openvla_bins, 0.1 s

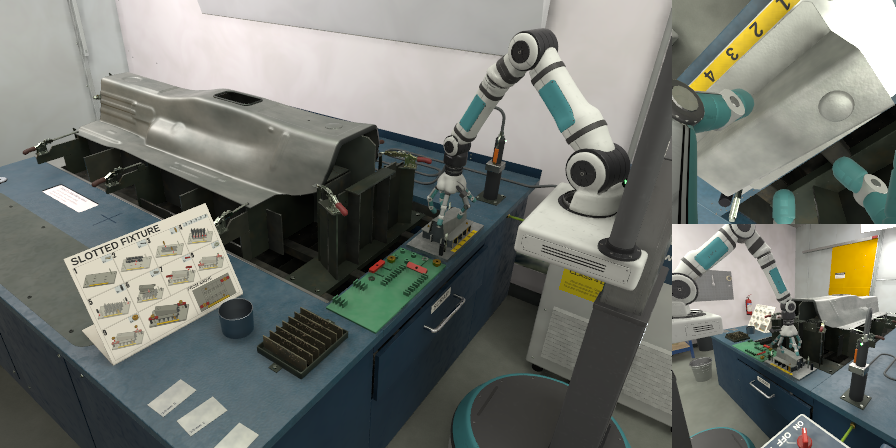R 397 -47 1835, -1 85 52, -73 -36 58, 77, tips 0 -46 147, 112 -37 130, 27 37 146, -27 37 147, -111 -36 131. Base. Camera 996, 0 -87 -50

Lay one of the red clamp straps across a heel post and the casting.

124 129 119 128 130 129 135 128 128 128 128 128 128 128 128 128 128 128 128 128 128 128 128 128 128
